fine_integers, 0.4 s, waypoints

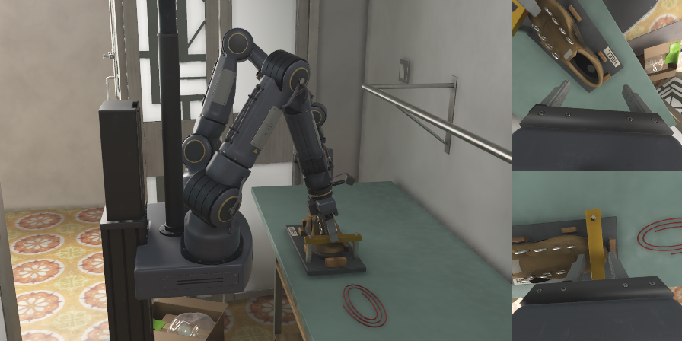R 409 -28 882, 27 -2 -96, 0 -100 2, 44. L 404 180 961, 0 0 -100, -70 71 0, 100. Base. Camera -24 -1472 1535, 14 94 -30, 99 -15 0
40935,-2790,88178,30944,-25,4196,4376,40436,17987,96109,11874,-29077,-17,9980,0,0,0

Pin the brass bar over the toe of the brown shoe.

40106,-4996,91935,30972,-33,4306,3376,40379,14936,96511,10159,-29697,-5,5757,2,2,-1
